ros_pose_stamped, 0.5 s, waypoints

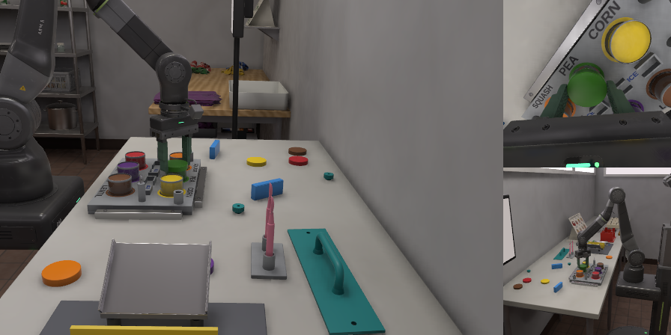R 429 25 926, 0 0 -100, -69 -72 0, 58. Base. Camera 558 -970 1268, 6 94 -33, 100 -5 4
pose: {position: {x: 0.4292, y: 0.0245, z: 0.9264}, orientation: {x: 0.927, y: -0.375, z: -0.001, w: 0.001}}
gripper: {position: 0.0581}
base: {forward: 0.0000, left: 0.0000, turn_left: 0.000}

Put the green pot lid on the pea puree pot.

pose: {position: {x: 0.4294, y: 0.0247, z: 0.9239}, orientation: {x: 0.926, y: -0.379, z: -0.003, w: 0.000}}
gripper: {position: 0.0691}
